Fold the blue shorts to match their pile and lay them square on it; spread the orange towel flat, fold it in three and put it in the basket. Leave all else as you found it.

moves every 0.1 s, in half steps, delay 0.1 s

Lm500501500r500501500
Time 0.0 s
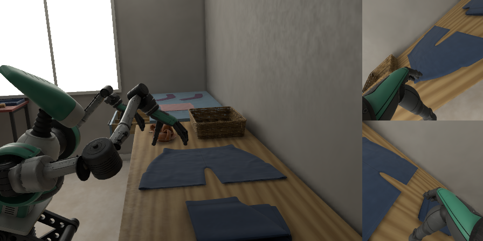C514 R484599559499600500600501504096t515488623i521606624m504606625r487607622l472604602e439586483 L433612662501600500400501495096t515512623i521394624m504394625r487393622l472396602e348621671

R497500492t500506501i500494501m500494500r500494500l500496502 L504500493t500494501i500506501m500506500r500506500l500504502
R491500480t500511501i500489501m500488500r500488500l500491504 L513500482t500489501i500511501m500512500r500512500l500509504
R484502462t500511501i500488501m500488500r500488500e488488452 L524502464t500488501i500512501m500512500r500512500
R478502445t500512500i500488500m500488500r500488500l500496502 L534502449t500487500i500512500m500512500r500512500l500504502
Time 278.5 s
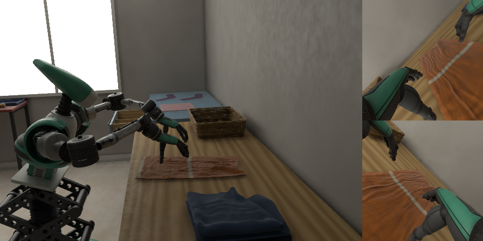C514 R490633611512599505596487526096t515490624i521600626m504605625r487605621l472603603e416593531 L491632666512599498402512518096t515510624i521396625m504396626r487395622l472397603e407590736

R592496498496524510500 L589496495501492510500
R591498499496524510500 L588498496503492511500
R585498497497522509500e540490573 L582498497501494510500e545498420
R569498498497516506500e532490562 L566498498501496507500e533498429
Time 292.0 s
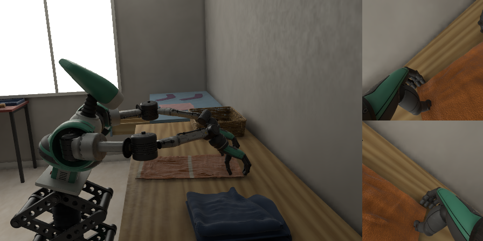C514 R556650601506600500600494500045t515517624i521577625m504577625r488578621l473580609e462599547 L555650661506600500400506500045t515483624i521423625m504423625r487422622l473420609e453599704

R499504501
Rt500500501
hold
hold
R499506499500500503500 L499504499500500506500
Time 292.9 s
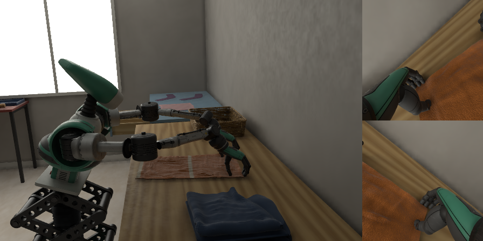C514 R555650601504600500600496500043t515519624i521577625m504577625r488578621l473580609e462599547 L554652661501600500400501500044t515482624i521423625m504423625r487422622l473420609e454599701

R500508500 L500510500
R501510499t501496500 L500510500t500502501
hold
Rt501495500 Lm500500501
R500510500
Rt501495501 Lt500503500i501501500
R500510500t500499501i500497500m500498500r500497500l500497500 Lt500499500i500503500m500503500r500503500l500502500
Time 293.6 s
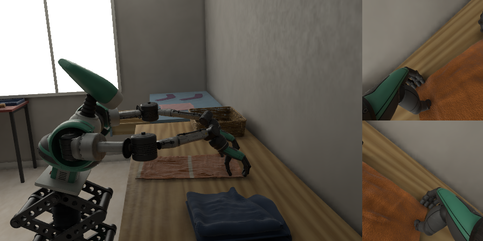C514 R555651601504600500600496500044t515518624i521577625m504577625r488578621l473580609e462599547 L554651661501600499400501500044t515482625i521423625m504423625r487422622l473420609e454600701

Rt501504500m500499500r500494500l500494500 Lt501494499m500502500r500506500l500506500
R500512500t501518496i500490498m500495499r500494500l500494500 Lt502481496i500509499m500505499
Rt503530491i499484496m500492498r500496500l500496500 Lt503469491i500515497m500508498r500504500l500504500
Rt503530490i499484496m500491498r500497500l500497500 Lt503471490i499516496m500510498r500503500l500503500
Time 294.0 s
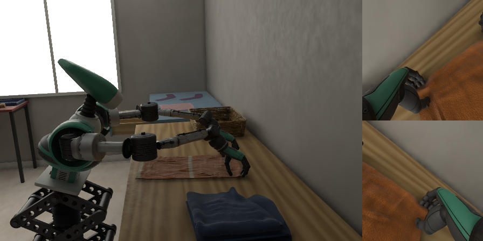C514 R555651601504600500600496500028t515528622i521569624m504574624r488572621l472574609e462599547 L554652661501600499400501500028t516470622i521429625m504427625r487428622l473426609e454600701

Rt502519493i500488497m500492499r500495500l500495500 Lt502482494i499512497m500508499r500505500l500505500
Rt501507499i500493499r500494500l500494500 L499508501t500497500i500506499m500505500r500506500l500506500
R500506497t500500502i500496501m500497501r500494500l500495500 Lt499504503i500503501m500503501r500505500l500506500
R501510499t499497503i500497501m500498501r500495500l500496500 Lt499507504i500502501r500505500l500505500
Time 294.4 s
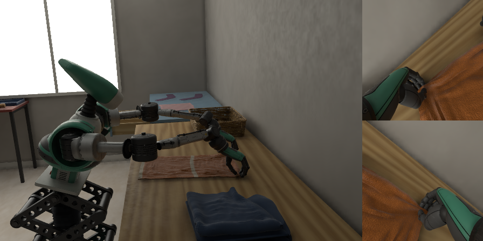C514 R555651601504600500600496500007t517543619i521563624m504566624r488565621l472567609e462600547 L554652661501600499400501500004t517455619i521437624m504435624r487435622l473433609e454600701

Rt499495502i500498500r500496500l500496500 L500510503t499508504m500501501l500504500
Rt499495502r500497500l500496500 L501512501t499506502i500501500r500503500
Rt499494502i500501500r499500500l500499500 L501512501501500501500t499506502i500499501m500499501r501500500l499500500
Rt499490503i500504501m500502501r500504500l500504500 Lt499509502i500496501m500497501r500496500l499496500
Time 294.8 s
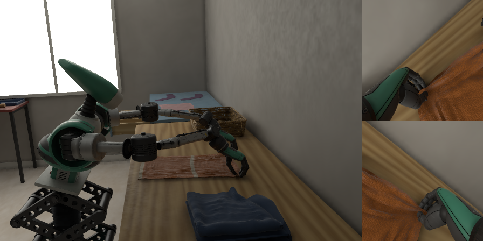C514 R555651601505600500600495500009t516539621i521562624m504565624r487561622l472563609e462600547 L554652661502600499400502500010t516462622i521438624m504437624r488438622l473436609e454600701

Rt499487503i500505501r500507500l500507500 Lt499511502i500494501m500496501r500494500l500494500
Rt499487503i500504501m500503501 Lt499511502m500496501
R500514500t499486503 Lt500510502i501494501m500496501
Rt499492503i500498500m500498500r500498500l500498500 L500512503t500504501i501499501m500500501r500502500l500502500
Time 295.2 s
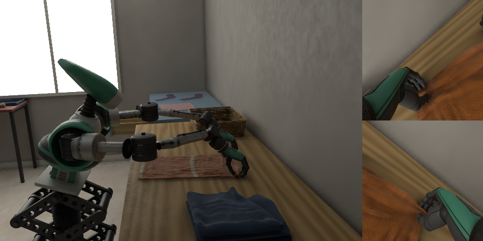C514 R555651601505600500600495500018t515534622i521567625m504568625r487568622l472569609e462600548 L554652661502600499400502500020t515469623i521435625m504434624r488433622l473431609e454600701

R499514499t500498501m500498499r500494500l500494500 Lt501495499i500501500r500506500l500506500
R499512499t501508498i500493498m500496498 L501512501t501486496i499507498m500503499r500505500
Rt502517494i500488497m500494498r500496500 Lt502477492i499512496m500505498
Rt503520492i500488496m500493498 L501510501t502478491i500512496m500506498
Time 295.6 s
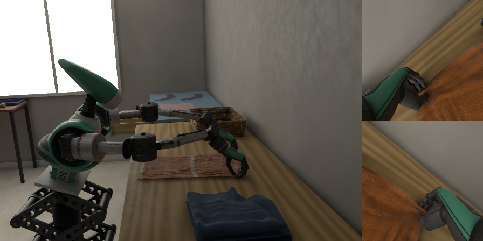C514 R555652601504600500600496500007t516540621i521561624m504564624r487562622l472564609e462600547 L554652661502600500400502500005t516458620i520439623m504437623r488438622l473436609e454600701

Rt503520491i500488496m500493498l500499500 Lt502482492i500511497m500505499r500501500
Rt503520491i499487495m500493498r500498500l500498500 L500510500t503482492i500512497m500505499r500502500l500501500
R503510497t503521491m500493498 Lt503482491i499513496m500506498r500502500l500502500
Rt503521490i499486495m501492498r500498500l501498500 Lt503481490i499514495m500507498r500503500l500503500
R503512497t503521490i500485495r500498500l501498500 Lt503480490i499515495l500503500
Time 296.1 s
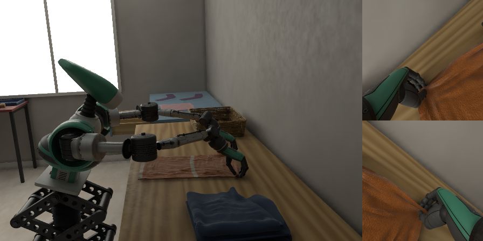C514 R555651601504600500600496500004t516542621i520561624m504562624r487560622l472562609e462600547 L554652661502600500400502500001t515455620i521440624m504439623r488440622l473438609e454600701

Rt503522490m500491497 L501512501r500502500
Rm500491497l500498500 Lm501507498
Rt503522489i499484494r500499500 Lt503479490i499516495r500501500l500501500
Rt503523489m501490497r500498500 Li499516494r500501500l500502500
Rl500499500 Lt503478489m500508497r500502500
Rm500490496 Lt504477488i500517493
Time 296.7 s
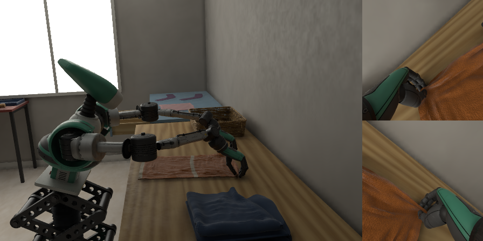C514 R555651601504600500600496500004t516543621i522561625m505562625r487557622l473559609e462600547 L554652661502600499400502501000t515456621i520440625m504440624r488444622l473442609e454600701

R501506499500502503500i499483494r500499500l500499500 L500506503l500501500
R501498499500502506500 L499500501501502504500m501508497
R499488499500504506500 L496488501
R494476500499504507500t502524488i498483493m500489496r500499500 L492476500501502504500r500501500
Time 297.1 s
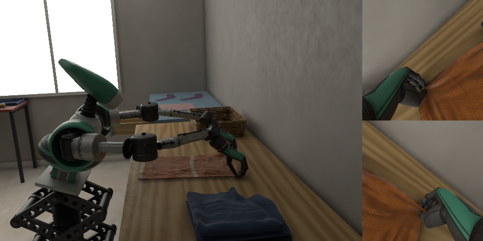C514 R555651601502600500600498499004t517542622i522561625m504561625r487556622l472558609e463599548 L554651661500600500400500501000t516455621i521440625m504442624r488445622l473443609e454599702

R487464502i498482493l500499500 L487464502
R484460502500502503500 L484460502
R480462500t503525487r500499500 L482462502500502500500t503477488l500501500
R479466499 L479466502
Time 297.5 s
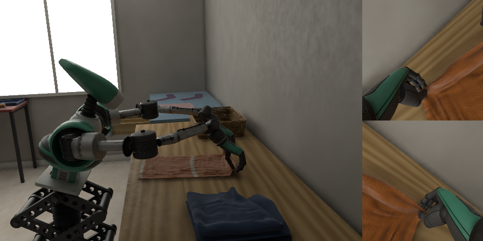C514 R552643601500600500600500497003t516542622i522561625m503561625r487555622l472557609e462596547 L551643661499600500400499502000t516455621i522440625m504442624r488446622l473443609e453596704

R476468502 L476470502i498518493
R473472502 L473472502
R470476502e491482480 L470476502m501508497e486480523
R467478502e490482479 L467478502
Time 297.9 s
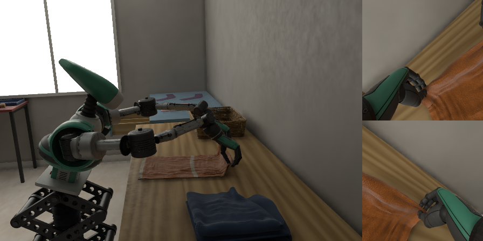C514 R547637601500600500600500497003t517542622i522561625m503561625r487555622l472557609e460593543 L546638661499600500400499503000t515455621i520440625m504442624r488446622l473444609e450593709

R463478500l500499500e490482479 L465478505
R462482502 L462482505t503476488
R460482500 L462482502
R459488502 L460488503
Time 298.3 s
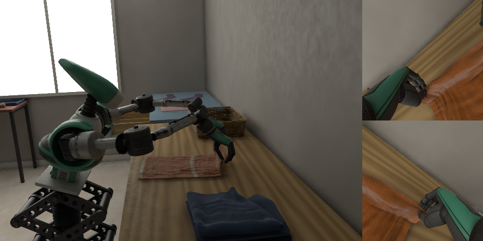C514 R540633602500600500600500497003t517542622i522561625m503561625r487555622l472556609e459590539 L539634661500600500400500503000t516455621i520440625m504442625r488446622l473444609e447591714

R460490500 L460492503i500519493r500501500
R462494502 L462494502l500501500
R462500502 L462500502m500509496
R460504503 L463504503t503476487
